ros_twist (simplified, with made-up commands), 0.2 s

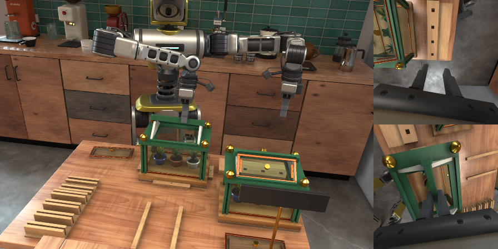R 367 36 230, 20 -8 -98, 95 -24 21, 11. L 420 391 282, 0 0 -100, -89 45 0, 35. Base. Camera 1378 -117 735, -88 14 -46, 14 99 5

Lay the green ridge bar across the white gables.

right_twist: {linear: {x: -0.001, y: -0.001, z: -0.004}, angular: {x: 0.09, y: -0.02, z: -0.01}}
right_gripper: {position: 0.000}
left_twist: {linear: {x: 0.000, y: 0.000, z: 0.000}, angular: {x: 0.00, y: 0.00, z: 0.00}}
left_gripper: {position: 0.035}
cmd_vel: {linear: {x: 0.000, y: 0.000}, angular: {z: 0.00}}
